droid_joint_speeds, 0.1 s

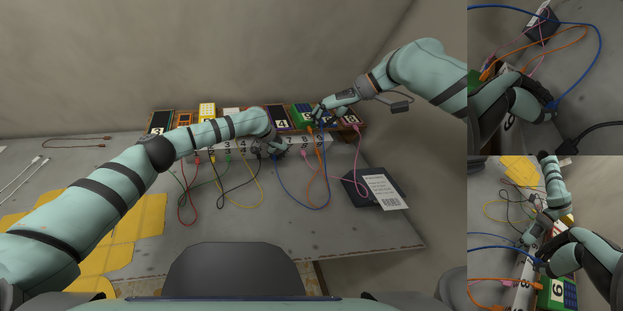R joints 64 79 -47 98 142 -83 -24, 479 -268 208, 1 0 -100, 21 98 0, 8, tips 12 28 104, 21 47 106, 5 49 105. L joints 76 8 -66 62 102 -65 -14, 472 -162 43, 1 0 -100, 2 100 0, 11, tips 12 -26 105, 19 -50 105, 5 -50 105. Torso joints 267. Base. Head 0 48. Camera 124 -2 535, 59 0 -81, 0 -100 0

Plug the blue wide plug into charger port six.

[0.00, 0.00, 0.00, 0.00, 0.00, 0.00, 0.00, 1.00, 0.000, 0.000, 0.000, 0.000, 0.000, 0.000, 0.000, 0.000, 0.000, -0.01, -0.02, 0.04, -0.11, 0.05, -0.02, -0.11, 1.00, 0.000, 0.000, 0.000, 0.000, 0.000, 0.000, 0.000, 0.000, 0.000, 0.000, 0.000, 0.000, 0.00, 0.00, 0.00]
